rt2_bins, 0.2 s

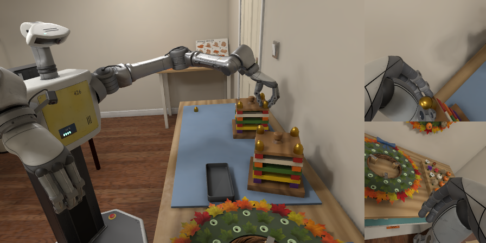R 543 -341 261, 0 0 -100, 98 -17 0, 30, tips 15 28 134, 25 73 135, 7 74 135, -11 74 132. L 772 475 170, -1 1 -100, -98 -21 1, 18, tips 16 -34 134, 25 -68 135, 6 -69 135, -11 -65 132. Base. Camera 928 -536 558, -46 79 -42, 88 47 -8

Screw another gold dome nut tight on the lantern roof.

0 128 128 128 128 128 128 181 128 128 128 128 128 128 128 128 128 128 128 128 128 128 128 128 128 51 247 127 128 128 128 128 128 128 128 128 128 128 128 128 128 128
